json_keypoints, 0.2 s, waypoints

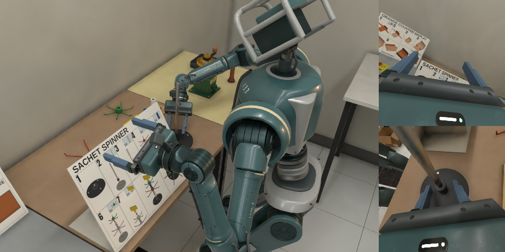R 410 -120 46, -19 73 -66, 97 23 -1, 50. L 338 416 404, 98 -16 -7, -13 -95 29, 110. Base. Camera -59 1084 1004, 26 -77 -58, -93 -36 5
{"right": {"points": [431.7, -207.0, 125.1, 375.3, -127.8, 46.5, 443.7, -111.3, 45.4]}, "left": {"points": [219.4, 435.3, 412.9, 328.8, 354.5, 423.2, 346.2, 477.8, 385.8]}, "base": [0.0, 0.0, 0.000]}

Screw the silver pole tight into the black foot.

{"right": {"points": [432.1, -202.8, 119.2, 373.8, -123.1, 42.5, 441.6, -104.2, 42.9]}, "left": {"points": [219.4, 435.4, 412.9, 328.9, 354.5, 423.1, 346.3, 477.8, 385.8]}, "base": [-0.1, 0.0, 0.000]}
